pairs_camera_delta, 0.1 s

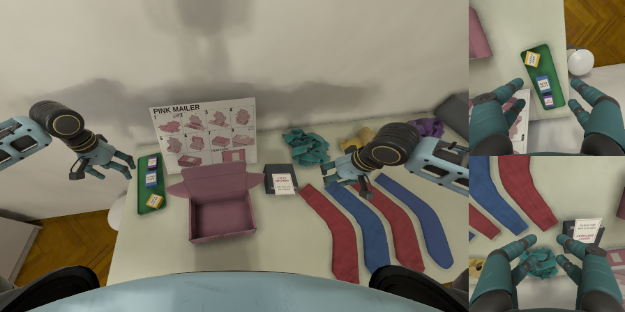R 319 71 537, 0 43 90, -100 0 0, 28, tips 19 -22 131, 19 22 131, -19 22 131, -19 -22 131. L -380 49 541, 0 58 81, -100 0 1, 69, tips 19 43 131, 19 -43 131, -19 -43 131, -19 43 131. Base. Head 0 54. Camera 1464, 0 -58 -82

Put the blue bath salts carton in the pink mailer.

R: position x=+0 y=+1 z=-1 rotation rx=+0.1 ry=+0.0 rz=+0.0 grip=+1 index index_x=+0 index_y=+0 index_z=+0 middle middle_x=+0 middle_y=+0 middle_z=+0 ring ring_x=+0 ring_y=+0 ring_z=+0 | L: position x=+0 y=+1 z=-2 rotation rx=+0.1 ry=+0.0 rz=+0.0 grip=+1 thumb thumb_x=+0 thumb_y=+0 thumb_z=+0 index index_x=+0 index_y=+0 index_z=+0 middle middle_x=+0 middle_y=+0 middle_z=+0 ring ring_x=+0 ring_y=+0 ring_z=+0 | base forward=+16 left=+2 turn_left=-1.0
